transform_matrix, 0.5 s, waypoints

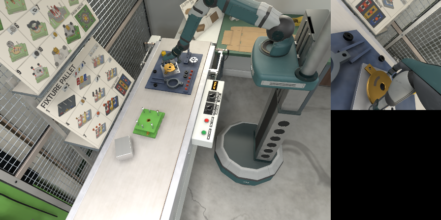R 651 -144 40, -1 -11 -99, 99 -11 0, 56, tips 15 -3 126, 15 92 126, 7 44 65. Base. Camera 295 967 1077, 23 -56 -79, -97 -22 -12
matrix: 0.112 0.994 -0.011 0.651 0.988 -0.112 -0.106 -0.144 -0.107 0.001 -0.994 0.040; gripper: 0.056; thumb: 0.015 -0.003 0.126; index: 0.015 0.092 0.126; middle: 0.007 0.044 0.065
base: 0.000 0.000 0.000

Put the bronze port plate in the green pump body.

matrix: 0.402 0.915 0.046 0.651 0.910 -0.404 0.096 -0.145 0.107 0.003 -0.994 0.040; gripper: 0.041; thumb: 0.016 0.018 0.128; index: 0.016 0.069 0.125; middle: 0.007 0.044 0.063
